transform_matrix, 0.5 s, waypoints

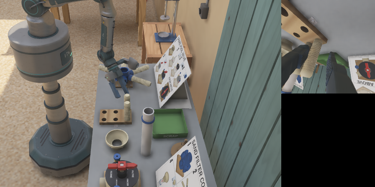R 565 -128 102, 58 -40 -71, 56 83 -1, 47. Base. Camera 899 -1351 1192, -15 74 -65, 97 22 3
matrix: -0.590 0.559 0.583 0.565 0.392 0.829 -0.398 -0.128 -0.706 -0.005 -0.708 0.102; gripper: 0.047
base: 0.000 0.000 0.000

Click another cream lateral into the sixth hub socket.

matrix: -0.448 0.599 0.663 0.572 0.336 0.801 -0.496 -0.154 -0.828 0.001 -0.560 0.103
